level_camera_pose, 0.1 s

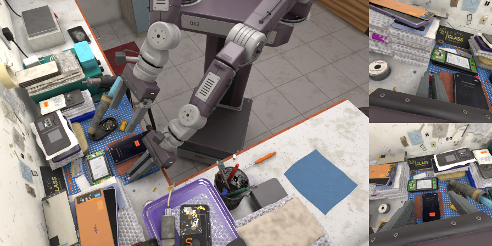R -183 595 433, -51 79 -35, -56 0 83, 92. L -160 738 314, -70 59 -41, -51 0 86, 10. Camera 757, 0 82 57, 100 0 0
R454649358449579465444500583092 L460684329430559459449500586010

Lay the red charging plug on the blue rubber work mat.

R454649358449579465444500583052 L460685329430559459449500586020
